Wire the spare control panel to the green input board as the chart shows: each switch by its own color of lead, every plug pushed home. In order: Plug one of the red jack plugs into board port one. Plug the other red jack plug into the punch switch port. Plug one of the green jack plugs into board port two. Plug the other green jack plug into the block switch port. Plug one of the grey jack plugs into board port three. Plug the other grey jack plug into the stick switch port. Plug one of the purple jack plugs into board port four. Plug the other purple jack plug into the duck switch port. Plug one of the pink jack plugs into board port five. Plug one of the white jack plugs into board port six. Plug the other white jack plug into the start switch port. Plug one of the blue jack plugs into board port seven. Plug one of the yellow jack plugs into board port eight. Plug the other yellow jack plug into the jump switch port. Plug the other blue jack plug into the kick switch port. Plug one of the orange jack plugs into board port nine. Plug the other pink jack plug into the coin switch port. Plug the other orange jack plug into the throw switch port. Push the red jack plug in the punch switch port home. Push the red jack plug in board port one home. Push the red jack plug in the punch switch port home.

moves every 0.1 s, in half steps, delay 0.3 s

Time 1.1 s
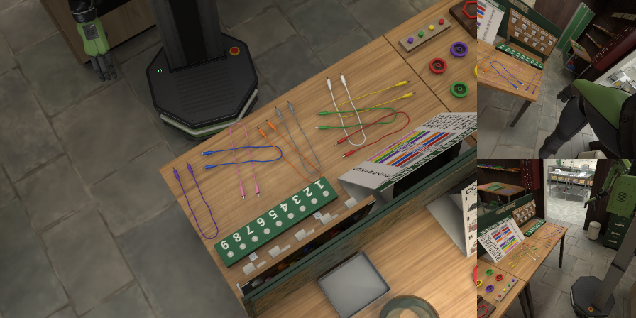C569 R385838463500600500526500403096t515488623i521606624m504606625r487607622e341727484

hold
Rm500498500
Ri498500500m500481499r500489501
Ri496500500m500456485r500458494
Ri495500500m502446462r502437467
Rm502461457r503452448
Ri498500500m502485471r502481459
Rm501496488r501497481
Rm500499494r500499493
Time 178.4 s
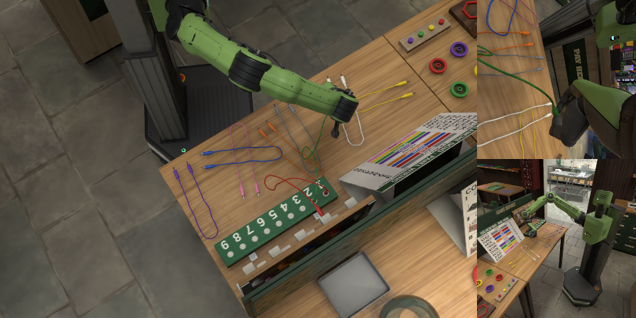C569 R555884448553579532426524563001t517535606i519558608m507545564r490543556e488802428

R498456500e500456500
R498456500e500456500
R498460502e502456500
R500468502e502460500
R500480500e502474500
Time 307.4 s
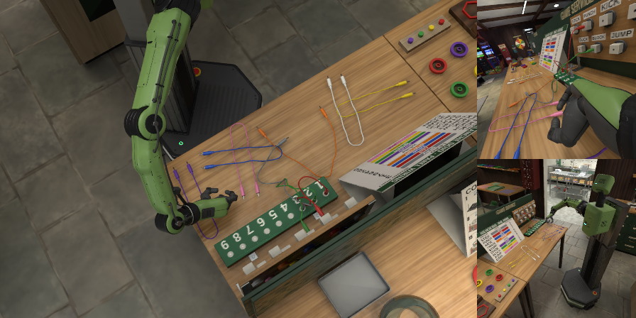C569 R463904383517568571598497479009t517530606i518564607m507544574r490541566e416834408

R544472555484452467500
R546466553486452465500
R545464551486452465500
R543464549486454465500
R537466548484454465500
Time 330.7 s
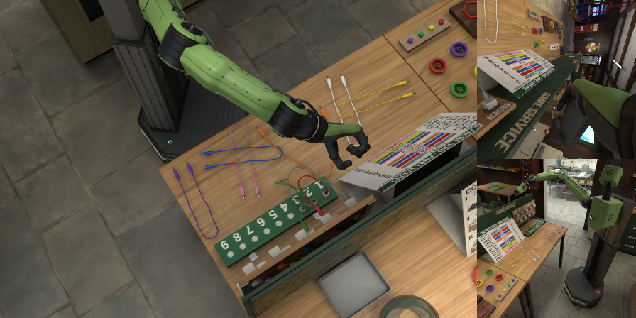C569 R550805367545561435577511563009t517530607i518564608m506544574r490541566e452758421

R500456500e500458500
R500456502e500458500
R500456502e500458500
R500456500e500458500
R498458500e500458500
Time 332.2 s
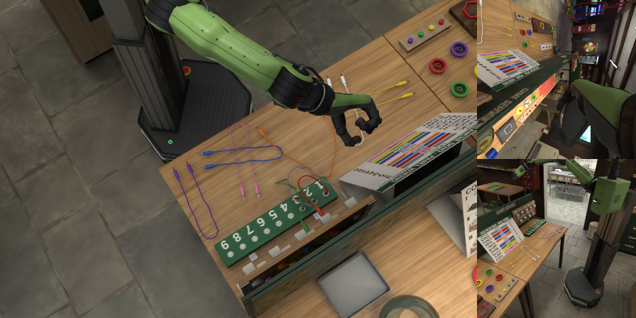C569 R550770366545561435577511563009t517530607i518564608m506544574r490541566e452725421

R500486500e500486500
Re500492500
hold
hold
hold
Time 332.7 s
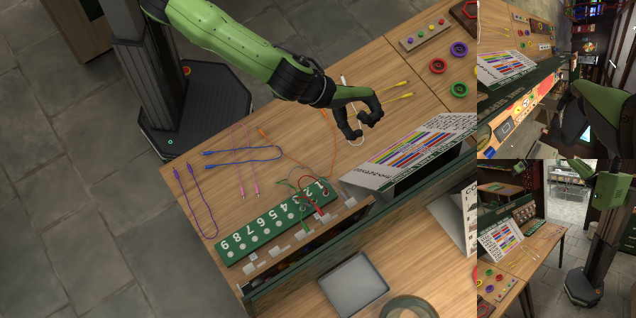C569 R550764367545561435577511563009t517530607i518564608m506544574r490541566e452717421

B503500507
B510500523
R506500504 B518501541
B524501553
R518504507 B525501555
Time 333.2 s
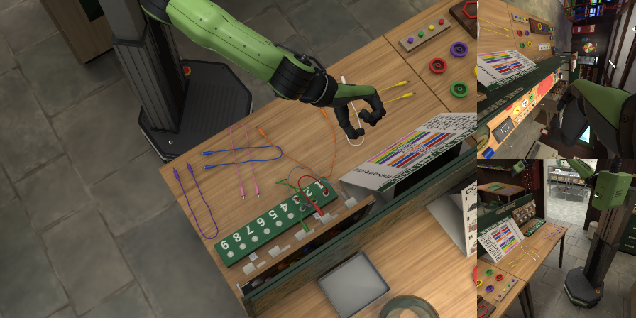C569 R552763368546560435576511564009t517530607i518564608m506544574r490541566e453717421

B521501548
B514501532
R484490497
R480492493
R486496493
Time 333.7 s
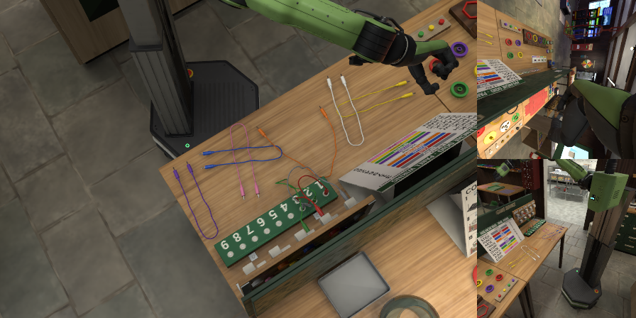C569 R595764396557561445563511577009t517530607i518564608m506544574r490541566e484717429

hold
hold
hold
hold
hold
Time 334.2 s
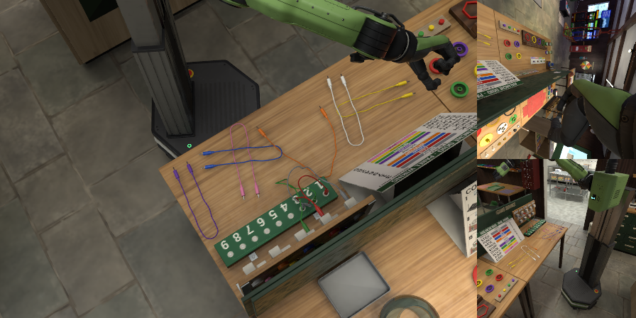C569 R593763395557561445563511577009t517530607i518564608m506544574r490541566e487717430

hold
hold
R490540469511520491500
R474578440525538480500
R455596431530546474500
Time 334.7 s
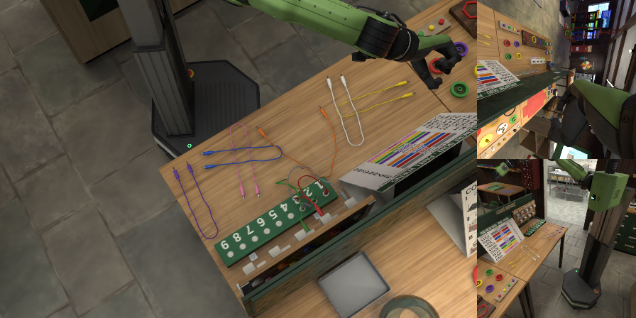C569 R594763396557561445563511577009t517530607i518564608m506544574r490541566e487717430

R444592441528544470500
R442588464524542470500
R447580485520542473500
R454572501515542479500
R452570509513542483500
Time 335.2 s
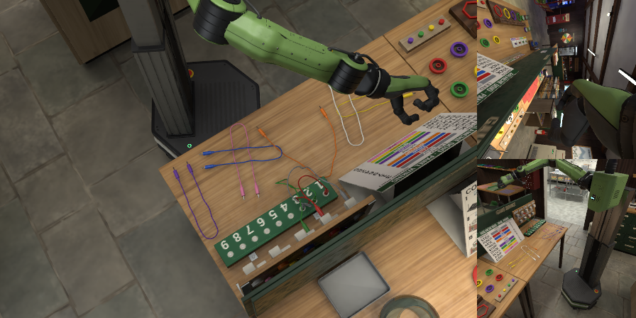C569 R584784382550562440584481551009t517530607i518564608m506544574r490541566e476730418

R447574515517544487500
R437580520523546488500
R432584526527546490500
R426588533533544490500e486538497
R424592535535542490500e494518498
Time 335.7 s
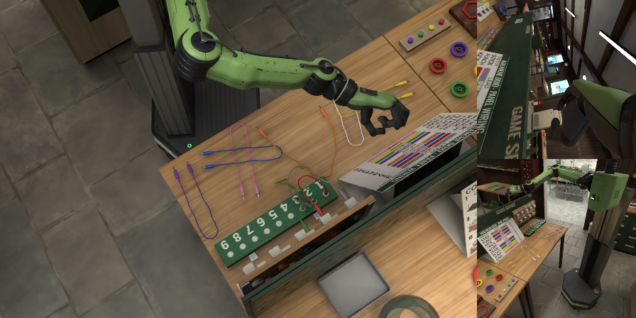C569 R567807384534566433591459506009t517530607i518564608m506544574r490541566e460756409

R422592533535540490500e494512500
R420592527535538488500e496508500
R415592524537536488500e492510501
R415594520537534488500e482522499
R415592518537534488500
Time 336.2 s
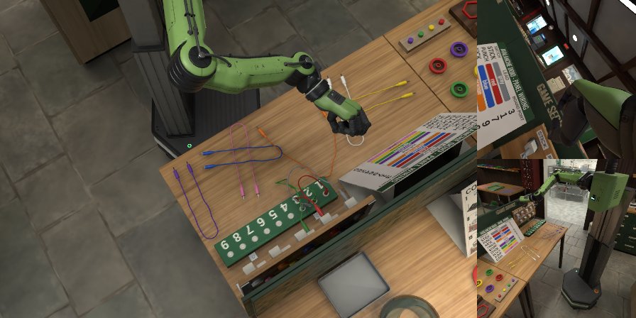C569 R549828393520581445581455463009t517530607i518564608m506544574r490541566e458762408

R417588515533536490500
R423582517531538490500
R429586525532542492500
R436592534530548494500
R441596544530550496500
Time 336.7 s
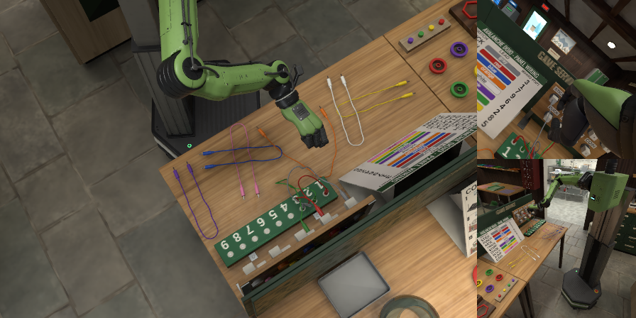C569 R528852399516593468558465426009t517530607i518564608m506544574r490541566e450771408

R447596550530552498500
R451594551528554500500
R456592557526556502500
R462588559524556504500
R468584560521556509500
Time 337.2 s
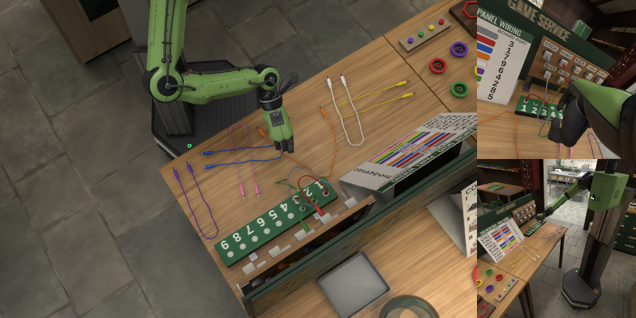C569 R511877410512599489516487402009t517530607i518564608m506544574r490541566e433806423

R472578562519556511500
R476574566515558513500
R482566563511558517500
R490558563509556519500
R496546560505550520500
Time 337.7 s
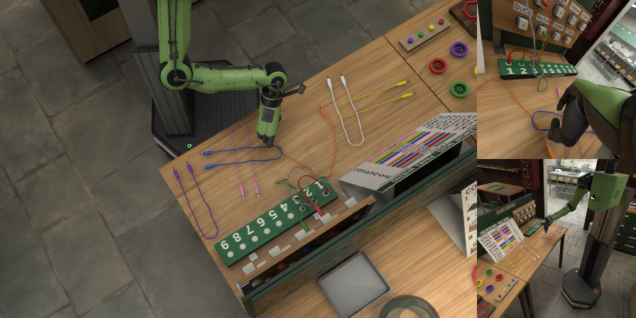C569 R502900427504600504465505407009t517530607i518564608m506544574r490541566e436829446

R500536556503542520500
R502520536501526514500
hold
hold
hold
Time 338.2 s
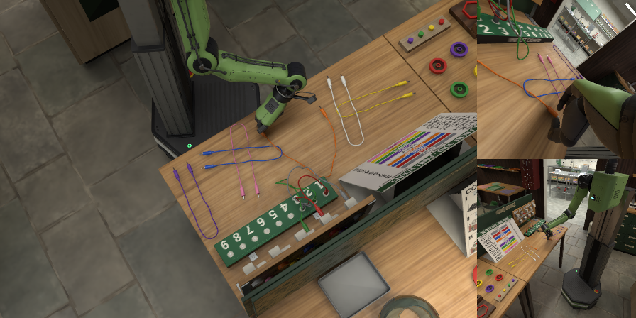C569 R500913443490599511426500433009t517530607i518564608m506544574r490541566e455838464

R500500500
hold
R500500502500500500500
hold
hold
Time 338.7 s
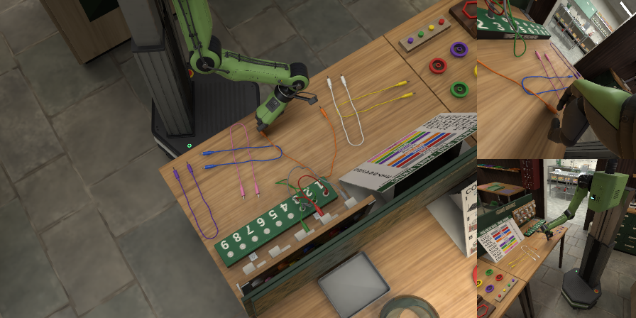C569 R500913443490599511425500434009t517530607i518564608m506544574r490541566e456838464

hold
R485514487496502498500
R472526476494504496500
R468526476494504498500
R475520482496502498500
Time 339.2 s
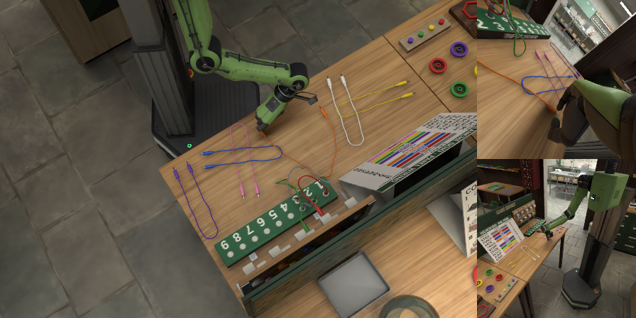C569 R500913443490599511425500434009t517530607i518564608m506544574r490541566e456838464

R485524489498502498500
R496528496
R502526502502502500500
R502520502502500500500
hold
